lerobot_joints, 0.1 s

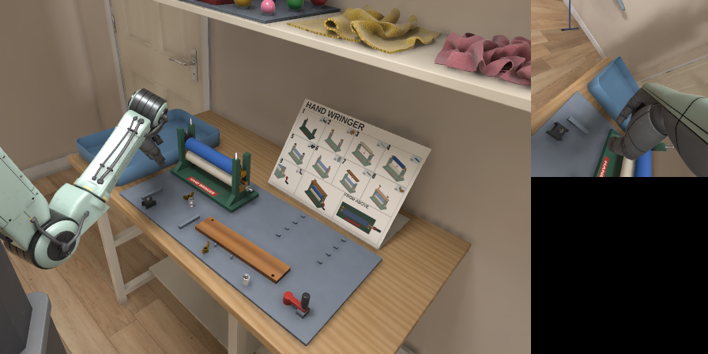R joints 47 10 112 29 -89 -71, 508 -314 135, 16 -34 -93, 91 42 0, 16, tips 20 31 148, 21 81 150, 8 52 89, -14 48 80. Torso joints 727. Base. Camera -455 -267 713, 77 -32 -56, -34 -94 6
{"j1.pos": 46.7, "j2.pos": 10.1, "j3.pos": 111.7, "j4.pos": 28.6, "j5.pos": -89.1, "j6.pos": -70.9, "grip.pos": 14, "thumb_x.pos": 19.9, "thumb_y.pos": 30.9, "thumb_z.pos": 148.5, "index_x.pos": 20.5, "index_y.pos": 80.6, "index_z.pos": 150.0, "middle_x.pos": 7.5, "middle_y.pos": 52.2, "middle_z.pos": 89.4, "ring_x.pos": -13.7, "ring_y.pos": 48.5, "ring_z.pos": 80.0, "t1.pos": 726.8, "forward.pos": 0.0, "left.pos": 0.0, "turn_left.pos": 0.0}

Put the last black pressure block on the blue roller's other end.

{"j1.pos": 47.6, "j2.pos": 4.3, "j3.pos": 113.6, "j4.pos": 29.3, "j5.pos": -87.6, "j6.pos": -72.5, "grip.pos": 15, "thumb_x.pos": 20.0, "thumb_y.pos": 30.6, "thumb_z.pos": 148.5, "index_x.pos": 20.3, "index_y.pos": 81.2, "index_z.pos": 150.1, "middle_x.pos": 7.4, "middle_y.pos": 52.1, "middle_z.pos": 89.4, "ring_x.pos": -13.7, "ring_y.pos": 48.5, "ring_z.pos": 80.1, "t1.pos": 726.9, "forward.pos": 0.2, "left.pos": 0.0, "turn_left.pos": 0.0}
